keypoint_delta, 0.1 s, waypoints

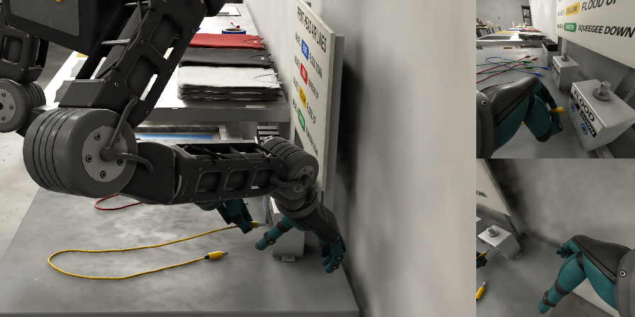R 106 563 1197, -34 85 41, 93 26 24, 96, tips 15 -12 123, 21 106 124, 4 106 125, -13 107 122. L 40 634 1443, 57 82 3, 5 0 -100, 1, tips 17 -35 106, 18 -57 109, 6 -45 63, -10 -43 55. Base. Camera 666, 1 32 95, 100 -2 0

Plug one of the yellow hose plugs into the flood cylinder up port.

R500499500500501500500500500 L514495499493505507492505498t502491496i502510494r500501500 B500500500
